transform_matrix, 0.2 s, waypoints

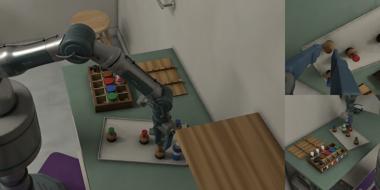R 531 -447 94, -1 0 -100, -15 99 0, 34. Base. Camera -155 -1238 1432, 42 56 -72, 82 -57 4
matrix: -0.989 -0.149 -0.008 0.531 -0.149 0.989 -0.002 -0.447 0.008 -0.001 -1.000 0.094; gripper: 0.034
base: 0.000 0.000 0.000

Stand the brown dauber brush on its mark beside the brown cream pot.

matrix: -0.989 -0.149 -0.008 0.531 -0.149 0.989 -0.001 -0.447 0.008 0.000 -1.000 0.074
base: 0.000 -0.001 0.001
